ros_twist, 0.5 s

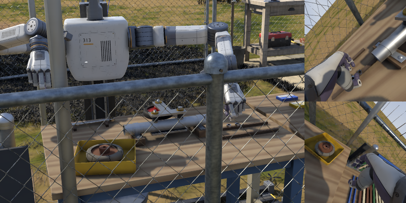R 609 -206 223, 0 0 -100, 100 0 0, 45, tips 15 17 124, 24 76 126, 6 77 125, -10 40 66, -21 39 59. L 566 475 43, -1 0 -100, -100 5 0, 13, tips 18 -27 107, 17 -66 108, 6 -43 74, -10 -41 66, -21 -39 59. Base. Camera 2090 -86 651, -94 16 -31, 17 98 -2

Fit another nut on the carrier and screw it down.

right_twist: {linear: {x: 0.000, y: 0.000, z: 0.000}, angular: {x: 0.00, y: 0.00, z: 0.00}}
right_gripper: {position: 0.045}
right_thumb: {thumb_x: 0.000, thumb_y: 0.000, thumb_z: 0.000}
right_index: {index_x: 0.000, index_y: 0.000, index_z: 0.000}
right_middle: {middle_x: 0.000, middle_y: 0.000, middle_z: 0.000}
right_ring: {ring_x: 0.000, ring_y: 0.000, ring_z: 0.000}
right_little: {little_x: 0.000, little_y: 0.000, little_z: 0.000}
left_twist: {linear: {x: 0.001, y: 0.002, z: -0.061}, angular: {x: 0.01, y: -0.01, z: -0.49}}
left_gripper: {position: 0.013}
left_thumb: {thumb_x: 0.000, thumb_y: 0.000, thumb_z: 0.000}
left_index: {index_x: 0.000, index_y: 0.000, index_z: 0.000}
left_middle: {middle_x: 0.000, middle_y: 0.000, middle_z: 0.000}
left_ring: {ring_x: 0.000, ring_y: 0.000, ring_z: 0.000}
left_little: {little_x: 0.000, little_y: 0.000, little_z: 0.000}
cmd_vel: {linear: {x: 0.000, y: 0.000}, angular: {z: 0.000}}
